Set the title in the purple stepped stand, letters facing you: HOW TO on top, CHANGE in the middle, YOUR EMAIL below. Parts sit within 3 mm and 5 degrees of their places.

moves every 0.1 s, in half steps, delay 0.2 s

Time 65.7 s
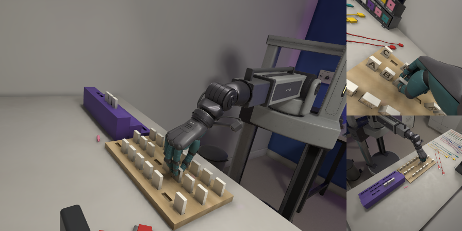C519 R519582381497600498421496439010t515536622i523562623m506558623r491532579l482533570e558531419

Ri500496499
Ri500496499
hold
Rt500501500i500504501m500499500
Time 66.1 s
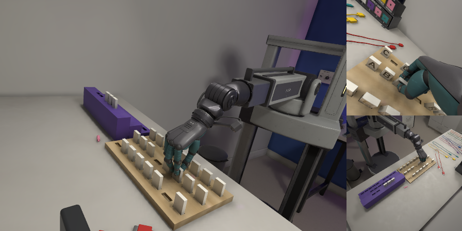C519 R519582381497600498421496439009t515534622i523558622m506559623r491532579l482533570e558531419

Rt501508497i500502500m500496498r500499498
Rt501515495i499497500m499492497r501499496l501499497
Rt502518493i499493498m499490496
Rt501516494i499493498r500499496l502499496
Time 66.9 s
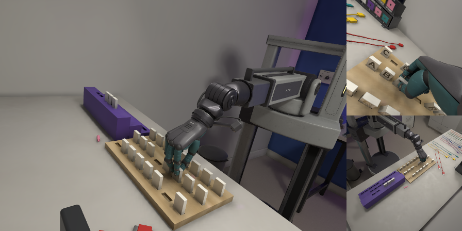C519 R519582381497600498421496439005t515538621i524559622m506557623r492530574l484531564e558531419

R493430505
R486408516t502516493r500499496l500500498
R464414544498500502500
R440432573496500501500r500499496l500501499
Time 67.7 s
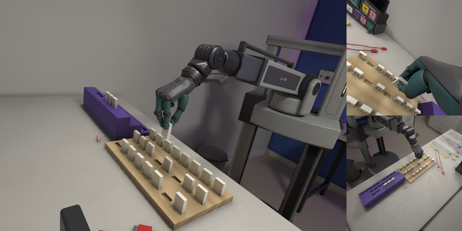C519 R505557398495600494421492439005t516537621i524558622m507557623r492528567l484531558e549512432

R419484601493500505500
R419484599491502505500
R419482601491502507500
R421482601491500507500
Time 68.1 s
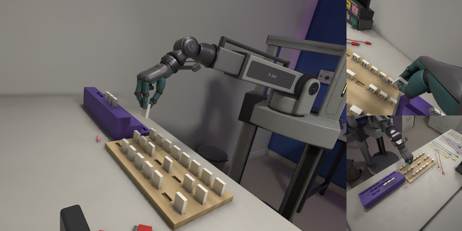C519 R487553421492599487421486440005t516537621i524558622m507557623r492528565l483531557e535510453

R421482599491500507500
R421482599491502505500
R419482599491502505500
R419482599493500507500
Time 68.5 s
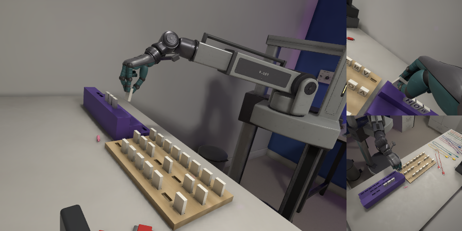C519 R469548443487597480422477441005t516537621i524558622m507557623r492528565l483531557e521509474

R421482599493500505500
R421482597493500505500
R419492597495502505500
R424510593496502503500
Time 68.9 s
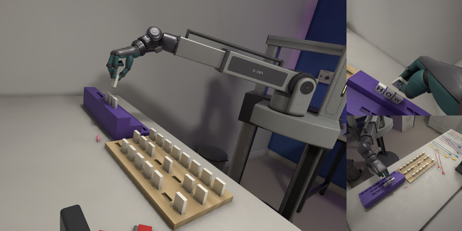C519 R451544466484595474423471443005t516537621i524558622m507557623r492528565l483531557e505507495

R443546569
R467576538
R486574514
R498554502
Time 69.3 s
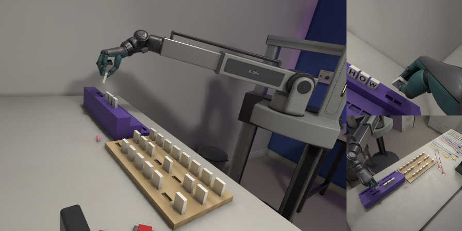C519 R436553484481594471423467444005t516537621i524558622m507557623r492528565l483531557e489516515

R501530496
hold
R501500496
hold
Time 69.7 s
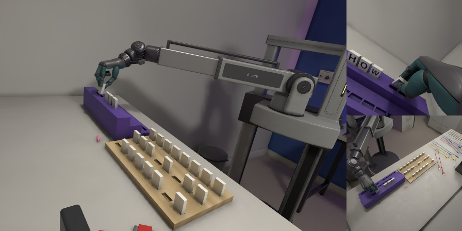C519 R435561485481594471423467445005t516537621i524558622m507557623r492528565l483531557e488522515

hold
hold
R502498496
R503498494
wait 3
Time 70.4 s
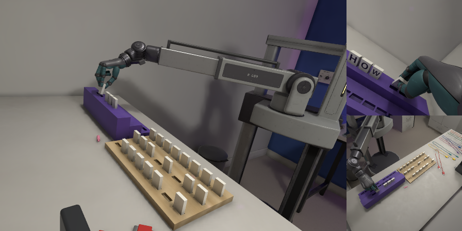C519 R436560484481594471423467445005t516537621i524558622m507557623r492528565l483531557e489522515

R500502498500498500500
R502506498498496500500
R504508499496496499500
R504506501
R504504502
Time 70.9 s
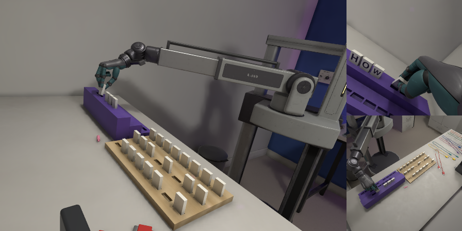C519 R436562484482593469425467443005t516537621i524558622m507557623r492528565l483531557e489524516

R502504502
R500504502502500498500
R498504500505500493500
R495502495509498489500
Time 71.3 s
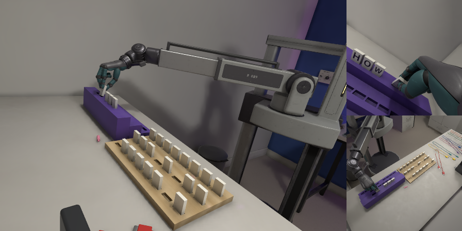C519 R437562485482593469425467443005t516537621i524558622m507557623r492528565l483531557e489524516

R493502489518498488500
R494502487522498489500
R496504487522498489500
R496506487519498490500
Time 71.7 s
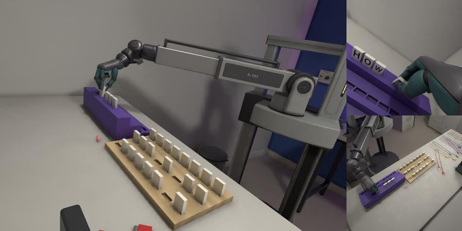C519 R436563484491598480423480439005t516537621i524558622m507557622r492528565l483531557e484520512

R498506488517500494500
R497504490514500498500
R499502494508500499500
hold
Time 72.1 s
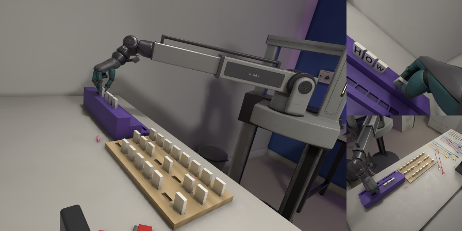C519 R435565483496600491423491437005t516537621i524558622m507557622r492528565l483531557e481518507

hold
R502502498493500511500t501513495i499495499m499493497
R504502499486500518500t500505498i500498499m499497499r500500499
R504502501488500513500t500499500i500501500m500501500r500499500
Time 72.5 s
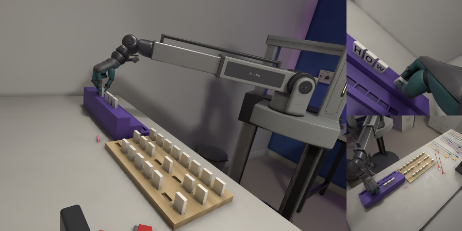C519 R435565483495600493423492437005t516537621i524558622m507557622r492528565l483531557e481517505

Rr499500500
Rt500499500i500501500r500500499
Ri500501500m500501500r500501500
Rt500498500i500503501m500503500
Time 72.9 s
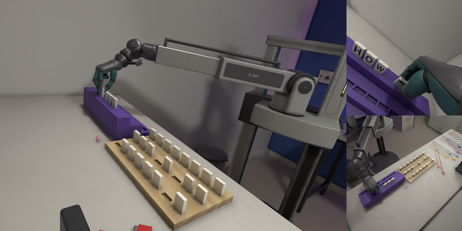C519 R435565483488598486424482438008t516536622i524559622m507558623r492528566l483531557e485520508

Rt500495500i500505501m500506500r500500503l500500502
Rr500500503l500500508
R500500498t500497500r500500503l499500506
Rr499502506l499501508
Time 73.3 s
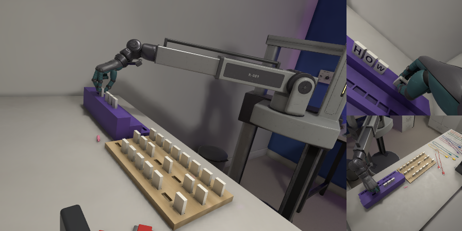C519 R435565483488598486424482438016t515532622i524563623m507563623r492528567l483531558e485521508

Rr499502506
Rm499500500
Rr500501503l500501502
R500488498r500501502l500501502
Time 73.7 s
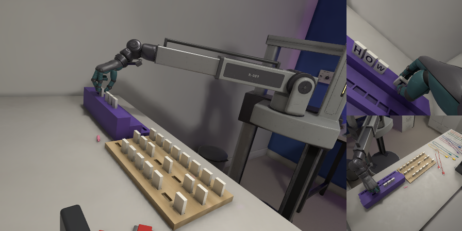C519 R435565483488598486424482438019t515530622i524564623m507565623r491530575l482532567e485521508

R500468498r500501502
R508450483l500500503
R523436459
R543446431502500498500l501500501
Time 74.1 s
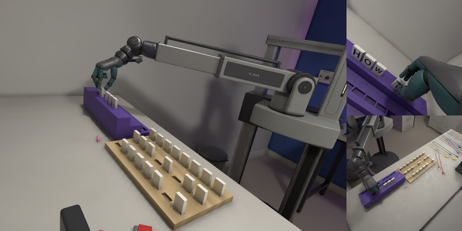C519 R436560483488598486424482438019t515530622i524564623m506565623r491531578l482533569e485518508

R558476405
R566502391502500498500
R569514388504500497500l500500501
R566516389504502497500
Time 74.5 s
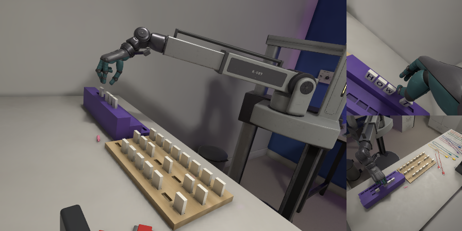C519 R446552466488599487423483438019t515530622i524564623m506565623r491532578l482532570e493509496

R566518389502502496500
R568518392502500496500
R568518390502500496500
R566516389502500496500
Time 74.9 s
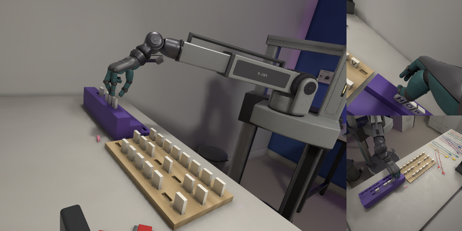C519 R461556442491599491422487438019t515530622i524564623m506565623r491532578l482532571e507511474

R566518389502500496500
R566518391502500496500
R566518391502500496500
R568518390502500496500
